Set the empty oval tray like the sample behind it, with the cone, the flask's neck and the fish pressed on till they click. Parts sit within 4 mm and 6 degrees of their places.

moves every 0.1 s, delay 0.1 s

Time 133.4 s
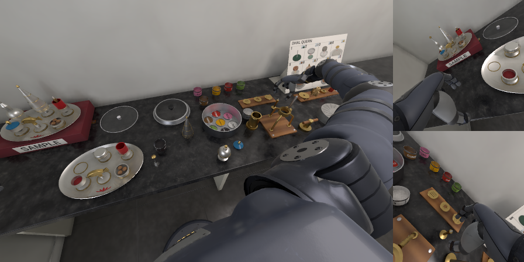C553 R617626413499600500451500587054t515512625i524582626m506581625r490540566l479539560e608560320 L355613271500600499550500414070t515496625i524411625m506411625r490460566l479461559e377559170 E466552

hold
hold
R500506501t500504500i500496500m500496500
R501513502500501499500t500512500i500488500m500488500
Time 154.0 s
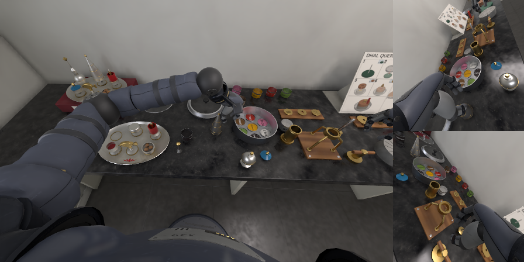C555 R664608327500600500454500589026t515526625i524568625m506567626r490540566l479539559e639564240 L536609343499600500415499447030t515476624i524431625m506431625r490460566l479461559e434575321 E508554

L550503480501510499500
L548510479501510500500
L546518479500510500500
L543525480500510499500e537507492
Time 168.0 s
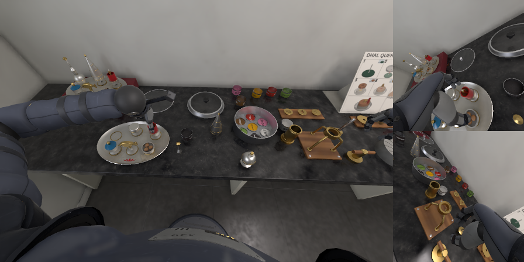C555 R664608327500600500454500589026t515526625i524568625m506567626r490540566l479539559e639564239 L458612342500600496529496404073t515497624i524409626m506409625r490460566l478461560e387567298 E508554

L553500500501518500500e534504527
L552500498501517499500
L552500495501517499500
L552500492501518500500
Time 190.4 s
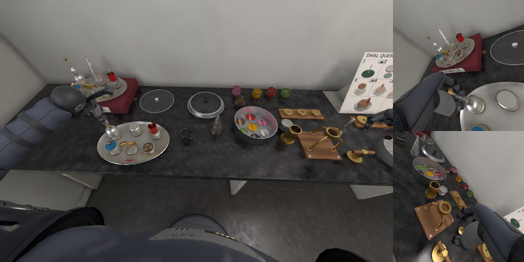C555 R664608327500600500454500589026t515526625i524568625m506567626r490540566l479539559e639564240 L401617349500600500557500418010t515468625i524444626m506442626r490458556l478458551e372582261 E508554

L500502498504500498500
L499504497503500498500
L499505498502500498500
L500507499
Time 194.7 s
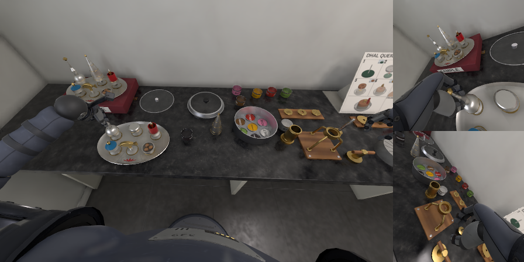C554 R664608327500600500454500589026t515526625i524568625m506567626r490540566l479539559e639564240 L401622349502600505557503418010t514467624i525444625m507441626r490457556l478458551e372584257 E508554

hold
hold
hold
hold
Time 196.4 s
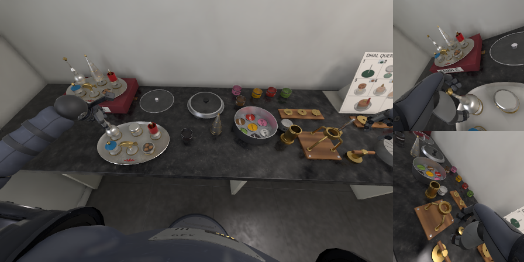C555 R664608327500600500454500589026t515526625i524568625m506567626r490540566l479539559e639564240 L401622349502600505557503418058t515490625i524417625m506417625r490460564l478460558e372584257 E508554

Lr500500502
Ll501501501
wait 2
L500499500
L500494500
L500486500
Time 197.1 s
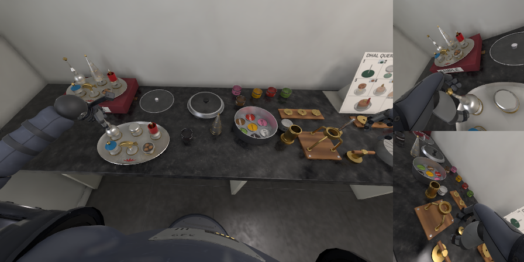C555 R664608327500600500454500589026t515526625i524568625m506567626r490540566l479539559e639564240 L401622349502600505557503418058t515490625i524417625m506417625r490460566l479461559e372584257 E508554

L502475501499502500500
L507464502499504500500
L519467506500507500500
L535482511500510500500
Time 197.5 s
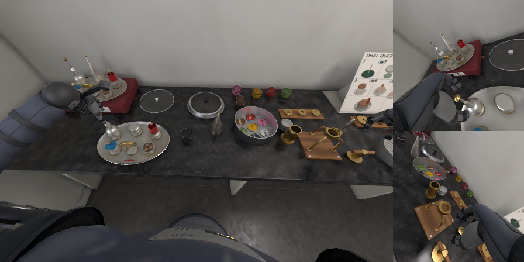C554 R664608327500600500454500589026t515526625i524568625m506567626r490540566l479539559e639564240 L403610350502600505554503416058t515490625i524417625m506417625r490460566l479461559e371580260 E508554

L546494516499512501500
L550498518499513501500
L550499517500513500500
L550500514500512500500
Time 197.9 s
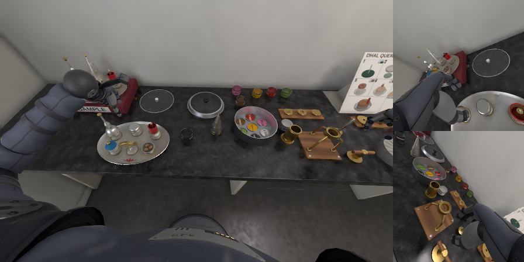C555 R664608327500600500454500589026t515526625i524568625m506567626r490540566l479539559e639564239 L423607357502600503538502407058t515490625i524417625m506417625r490460566l479461559e379586273 E508554

L550500511500512500500
L551500510500513500500
L551500509500513500500
L551500508499513500500
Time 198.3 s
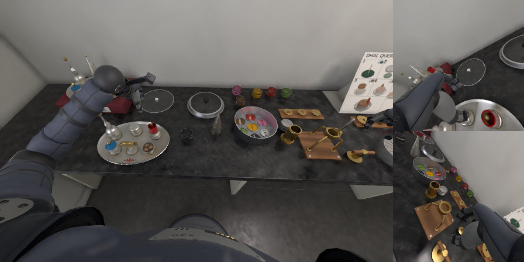C554 R664608327500600500454500589026t515526625i524568625m506567626r490540566l479539559e639564240 L445607362502600503520502402058t515490625i524417625m506417625r490460566l479461559e391593287 E508554

L552500507499513500500
L552500505500513500500
L552500502500513500500
L551500500500513500500
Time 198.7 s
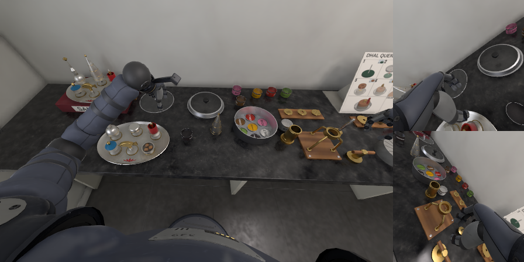C555 R664608327500600500454500589026t515526625i524568625m506567626r490540566l479539559e639564239 L470607365501600501498501400058t515490625i524417625m506417625r490460566l479461559e409597300 E508554

L551500500500513500500e530499518
L552500499500513500500e531498517
L552499497500512500500e533498515
L551499495500512500500
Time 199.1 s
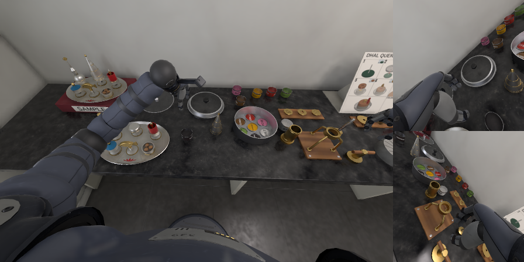C555 R664608327500600500454500589026t515526625i524568625m506567626r490540566l479539559e639564239 L489607365501600500481500402058t515490625i524417625m506417625r490460566l479461559e419596306 E508554

L551500493500513500500
L551500492500513500500
L549501492500512500500
L547502492500511500500
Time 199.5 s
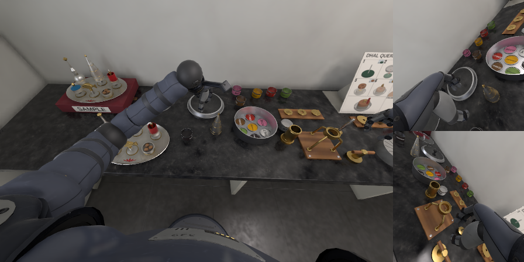C554 R664608327500600500454500589026t515526625i524568625m506567626r490540566l479539559e639564240 L512607362500600500463500407058t515490625i524417625m506417625r490460566l479461559e434596312 E508554

L537505493500509500500
L521508496501506500500
L508508498501503500500
L502505499
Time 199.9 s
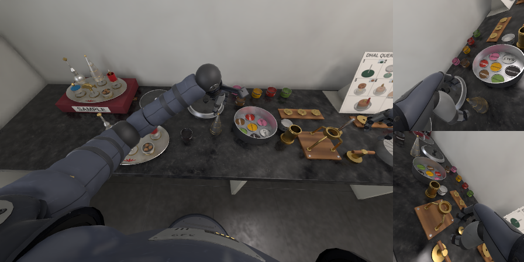C555 R664608327500600500454500589026t515526625i524568625m506567626r490540566l479539559e639564240 L525610360499600500452500412058t515490625i524417625m506417625r490460566l479461559e444595313 E508554

L501503500
hold
hold
hold
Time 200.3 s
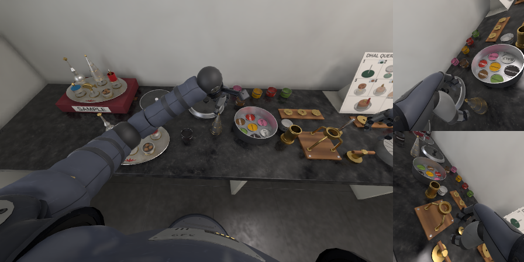C555 R664608327500600500454500589026t515526625i524568625m506567626r490540566l479539559e639564240 L526611360500600500452500412058t515490625i524417625m506417625r490460566l479461559e445596313 E508554

hold
hold
hold
L499510500
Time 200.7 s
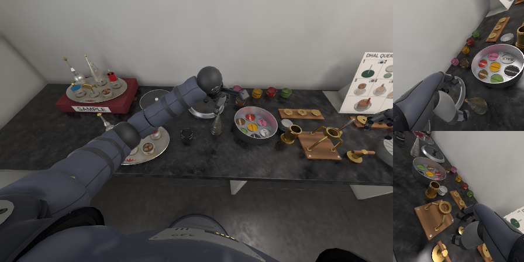C555 R664608327500600500454500589026t515526625i524568625m506567626r490540566l479539559e639564240 L526611360500600500452500412058t515490625i524417625m506417625r490460566l479461559e445596313 E508554

L498520500499501500500
L498529500
L499533500500500499500
L499536500e493513491
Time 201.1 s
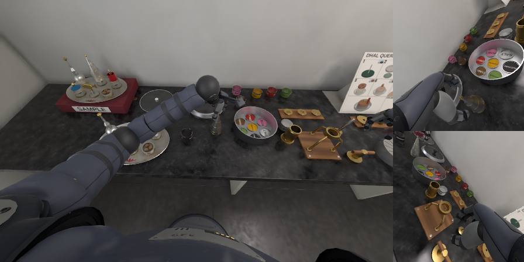C555 R664608327500600500454500589026t515526625i524568625m506567626r490540566l479539559e639564240 L525622360500600500451500413058t515490625i524417625m506417625r490460566l479461559e443601309 E508554

L500534499
L500526500
L500518500
L499508500
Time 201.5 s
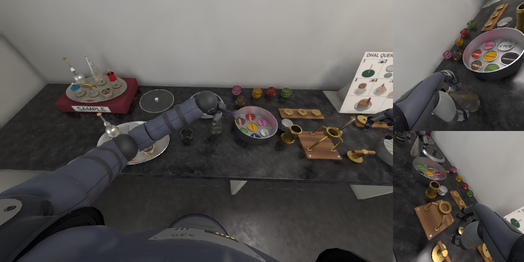C555 R664608327500600500454500589026t515526625i524568625m506567626r490540566l479539559e639564240 L525633360500600500451500413058t515490625i524417625m506417625r490460566l479461559e441604307 E508554

L499503500
hold
hold
Lt500496500i500504500m500504500
Lt500495500i500505500m500505500
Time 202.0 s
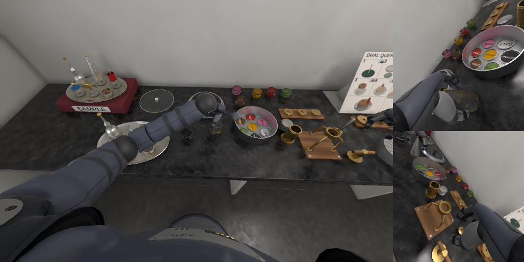C555 R664607327500600500454500589026t515526625i524568625m506567626r490540566l479539559e639564240 L525634360500600500451500413058t515490625i524417625m506417625r490460566l479461559e441605306 E508554

Li500505500m500505500
Lt500496500i500505500m500505500
Lt500496500i500505500m500505500
Lt500496500i500505500m500505500
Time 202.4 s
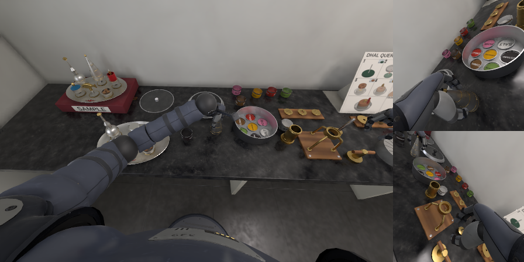C555 R664607327500600500454500589026t515526625i524568625m506567626r490540566l479539559e639564240 L525634360500600500451500413046t515484625i524424625m506424625r490460566l479461559e441605306 E508554

Lt500496500i500505500m500505500
Lt500496500i500505500m500505500
Lt500495500i500505500m500505500
Lt500495500i499500500m500505500
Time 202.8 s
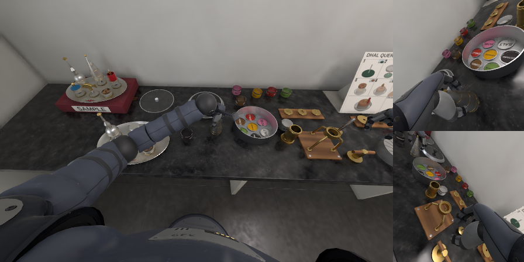C555 R664608327500600500454500589026t515526625i524568625m506567626r490540566l479539559e639564240 L525634360500600500451500413034t515479625i524430625m506431625r490460566l479461559e441605306 E508554

Lt500499500m500505500
Lt500494499i499504499m500502499
Lt501485496i500509498m500505497r500500497l500500498
hold
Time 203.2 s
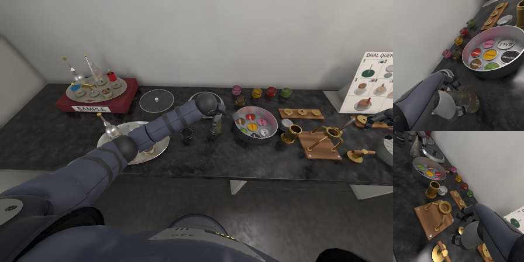C554 R664607327500600500454500589026t515526625i524568625m506567626r490540566l479539559e639564240 L525634360500600500451500413031t515477625i524431625m506432625r490460566l479461559e441605306 E508554

L500498500t501484496m500507498r500500497l501500497
L499490500t501484496i499508498r500500497
L498480501t501483496i498509498m500509497r500500497l501499498
L491469505500499500500t502483496r500500497l500500498
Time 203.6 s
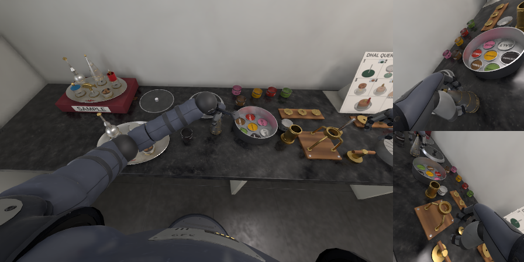C555 R664608327500600500454500589026t515526625i524568625m506567626r490540566l479539559e639564239 L525631360500600500451500413030t515476624i524431625m506432625r490460562l479461556e441604306 E508554

L482462510500498500500t502481496i498510498r500500497l500500498
L471466515500498500500t502479494i499511497m499510496l500500498
L461475518500497500500t503477493i499512497m499512496r500499497l500499498
L455486519500497500500t503476493i498513497l500499498
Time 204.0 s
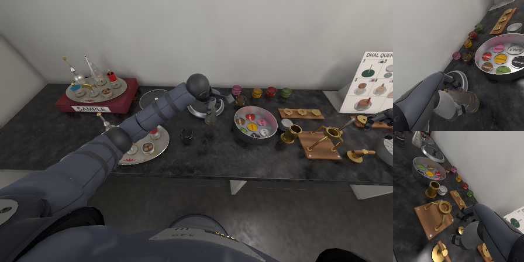C554 R664608327500600500454500589026t515526625i524568625m506567626r490540566l479539559e639564240 L515618365500600500454500411029t515476624i524431625m506432625r490460559l479460553e437599310 E508554

L452494518500497500500m500512495
L450499516500496500500t502477493r500499499l500499499e465494494
L450499514500496500500
L450499510500496500500
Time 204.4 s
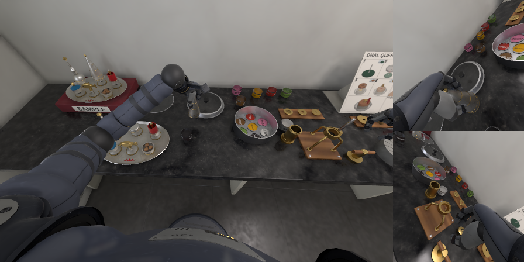C555 R664608327500600500454500589026t515526625i524568625m506567626r490540566l479539559e639564239 L495615372501600500459500409029t515476624i524432626m506432625r490459557l478459551e424596308 E508554

L449500506500496500500r499498499
L448500502500496500500
L448500498499496501500
L448500494499497501500
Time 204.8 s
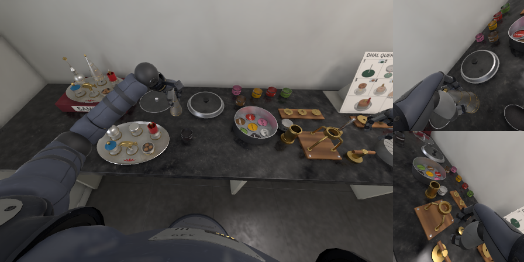C555 R664607327500600500454500589026t515526625i524568625m506567626r490540566l479539559e639564239 L473615374501600500464500407029t515476624i524432626m506432625r490457556l478458551e409595302 E508554

L449500490500497500500
L450500486500496500500
L451499483500496500500
L453499480500496500500
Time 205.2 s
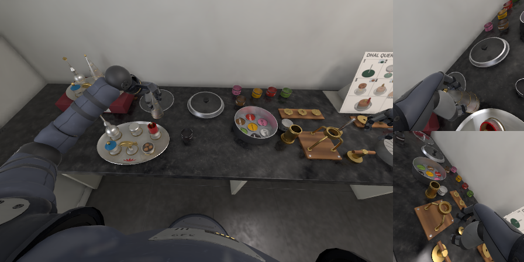C555 R664607327500600500454500589026t515526625i524568625m506567626r490540566l479539559e639564240 L448615368500600500470500405029t515476624i524432626m506432625r490457556l478458551e389590287 E508554

L454500477500497500500
L457503476499497500500
L462505478499497500500e470470465
L473507484500498500500
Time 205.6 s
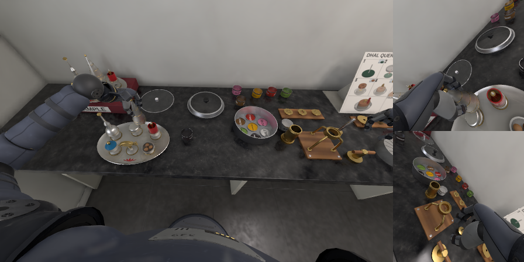C554 R664607327500600500454500589026t515526625i524568625m506567626r490540566l479539559e639564240 L432616359501600500474500403029t515476624i524432626m506432625r490457556l478458551e378584275 E508554

L484508491
L493507496
hold
hold
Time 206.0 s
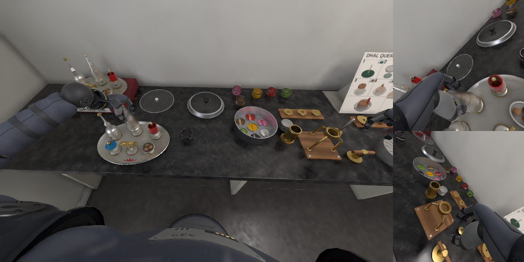C555 R664608327500600500454500589026t515526625i524568625m506567626r490540566l479539559e639564240 L425619356500600500475500403029t515476624i524432626m506432625r490457556l478458551e372576267 E508554

L500499500500499500500
hold
hold
hold
L499503500501500499500
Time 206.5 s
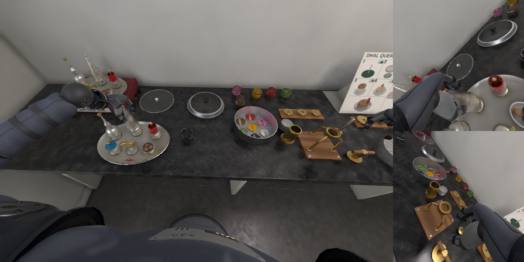C554 R664608327500600500454500589026t515526625i524568625m506567626r490540566l479539559e639564240 L425619356501600500476500403029t515476624i524432626m506432625r490457556l478458551e372576267 E508554

L498507499502500498500
L498509499502500499500
L499508499
L500506500
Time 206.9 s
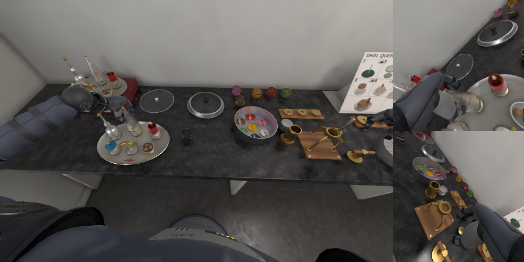C555 R664608327500600500454500589026t515526625i524568625m506567626r490540566l479539559e639564240 L425621356502600502476503403029t515476624i524432626m506432625r490457556l478458551e371575265 E508554

L501503500
hold
hold
hold
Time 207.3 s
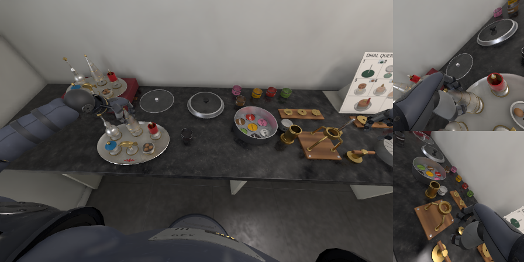C554 R664608327500600500454500589026t515526625i524568625m506567626r490540566l479539559e639564240 L425623356502600502476503403029t515476624i524432626m506432625r490457556l478458551e371576265 E508554

L500505500
L500509500499500500500
L500514500
L499518500498500501500
L499522500497500501500
